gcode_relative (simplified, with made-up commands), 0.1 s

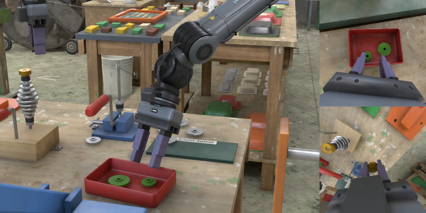R 346 -303 232, 0 0 -100, -73 -68 0, 27. L 591 72 56, 46 -19 -87, -38 -93 0, 42. Base. Camera 1508 345 513, -91 -24 -33, -25 97 0

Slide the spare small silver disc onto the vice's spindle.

T1 G91 G1 X0.0 Y0.0 Z0.0 A0.0 B0.0 C0.0 S0.0
T2 G91 G1 X-19.8 Y-10.7 Z5.7 A0.0 B-0.1 C-2.9 S47.6
